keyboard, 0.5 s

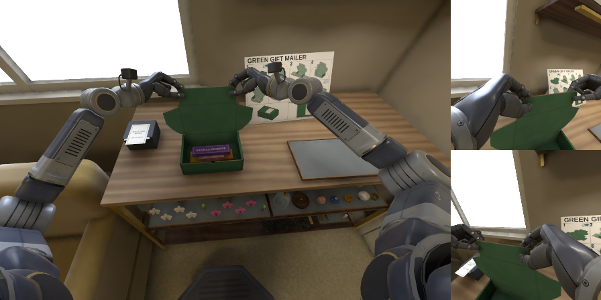R 23 331 542, -80 59 12, -9 -31 95, 5, tips 15 36 124, 24 58 125, 6 53 125, -10 40 66, -21 39 60. L -147 332 527, 77 58 26, 9 31 -95, 3, tips 15 -36 125, 24 -54 127, 6 -54 125, -10 -40 66, -21 -39 59. Base. Head -3 50. Camera 598, 0 77 64, 100 0 0

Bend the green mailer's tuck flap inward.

R> x5 thumb 1 7 -3 index 0 -3 -1 middle 0 -3 -2 ring 0 0 -2 little 0 0 -1 L> x3 thumb 2 -18 -7 index -2 10 -4 middle -1 5 -4 ring 0 0 -3 little 1 0 -3
